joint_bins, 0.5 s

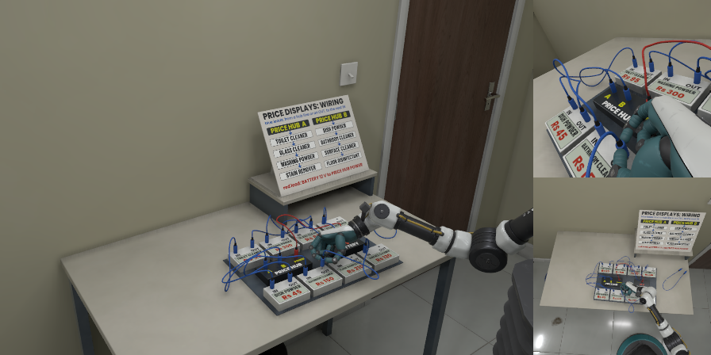R joints 28 13 80 50 -58 21, 632 -194 53, 17 75 -64, 98 -20 2, 2, tips 18 34 106, 19 57 108, 6 45 63, -10 43 56, -22 42 51. Torso joints 350. Base. Camera 465 1041 899, 24 -87 -42, -96 -27 2

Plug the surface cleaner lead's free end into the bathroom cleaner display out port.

130 119 132 91 118 130 0 129 137 123 130 120 123 128 128 128 128 128 128 128 128 128 128 128 128 128
